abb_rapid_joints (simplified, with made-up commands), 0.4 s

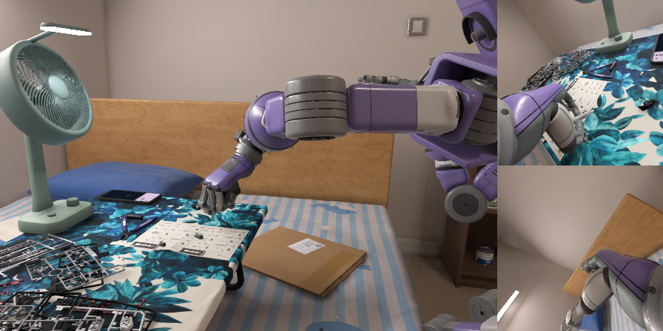R joints 63 -20 -17 139 -13 -72 93, 563 -13 537, 66 73 16, 75 -65 -12, 96, tips 15 -12 123, 21 106 124, 4 106 125, -13 107 122. L joints -32 101 59 105 56 -95 128, 477 517 245, 9 3 -100, 16 -99 -2, 0, tips 17 -37 106, 18 -59 107, 7 -44 64, -10 -42 57. Torso joints 190. Camera -267 903 563, 82 -51 -24, -53 -85 1
T_ROB_R: MoveAbsJ [62.5,-20.2,-17.5,138.9,-12.7,-71.7,93.2], v10, fine, tool0;
T_ROB_R: g_MoveTo 96.0;
T_ROB_R: Set_thumb [15.0,-12.0,123.1];
T_ROB_R: Set_index [21.1,105.6,124.2];
T_ROB_R: Set_middle [4.0,106.3,125.3];
T_ROB_R: Set_ring [-12.5,106.7,121.6];
T_ROB_L: MoveAbsJ [-31.9,100.6,59.0,104.6,56.1,-94.7,127.9], v10, fine, tool0;
T_ROB_L: g_MoveTo 0.1;
T_ROB_L: Set_thumb [17.5,-36.6,105.7];
T_ROB_L: Set_index [18.3,-58.9,107.0];
T_ROB_L: Set_middle [6.6,-44.4,64.2];
T_ROB_L: Set_ring [-9.9,-42.1,57.4];
Set_torso [189.6];

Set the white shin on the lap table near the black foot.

T_ROB_R: MoveAbsJ [62.6,-20.2,-17.4,138.9,-12.7,-71.7,93.1], v10, fine, tool0;
T_ROB_L: MoveAbsJ [-39.5,112.2,65.2,98.7,67.6,-103.4,152.2], v150, fine, tool0;
T_ROB_L: g_MoveTo 0.4;
T_ROB_L: Set_thumb [17.8,-39.3,104.6];
T_ROB_L: Set_index [18.6,-56.4,105.9];
T_ROB_L: Set_middle [6.6,-44.4,64.1];
T_ROB_L: Set_ring [-9.9,-41.4,58.2];
